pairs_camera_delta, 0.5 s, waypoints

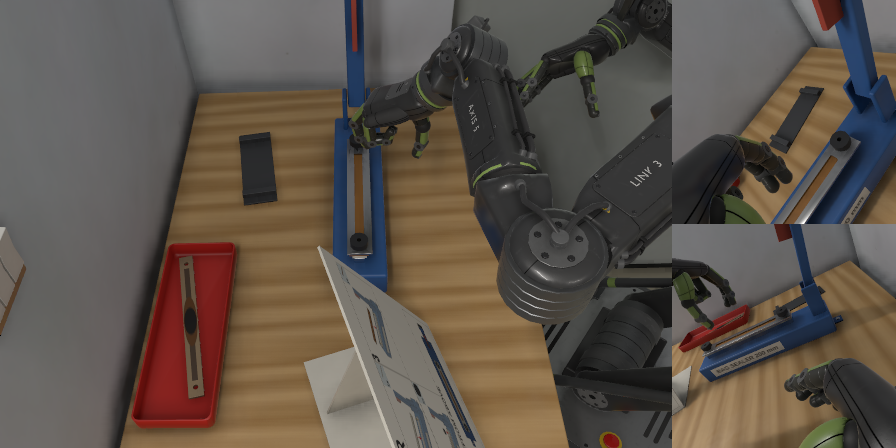R 364 -193 1045, -22 96 -16, -93 -16 32, 96, tips 15 -12 123, 21 106 124, 4 106 125, -13 107 122, -28 104 102. L 86 -121 956, 5 62 78, 92 28 -28, 60, tips 15 -9 124, 24 -84 125, 7 -84 125, -10 -40 66, -21 -39 59. Base. Camera 839, -5 -63 -78

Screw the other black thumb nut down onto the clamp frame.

R: position x=+0 y=+0 z=+0 rotation rx=+0.1 ry=+0.0 rz=+0.0 thumb thumb_x=+0 thumb_y=+0 thumb_z=+0 | L: position x=+29 y=+29 z=-51 rotation rx=-1.3 ry=-12.7 rz=-16.0 grip=+1 thumb thumb_x=+0 thumb_y=+0 thumb_z=+0 index index_x=+0 index_y=+0 index_z=+0 middle middle_x=+0 middle_y=+0 middle_z=+0 ring ring_x=+0 ring_y=+0 ring_z=+0 little little_x=+0 little_y=+0 little_z=+0 | base forward=+0 left=+0 turn_left=+0.0
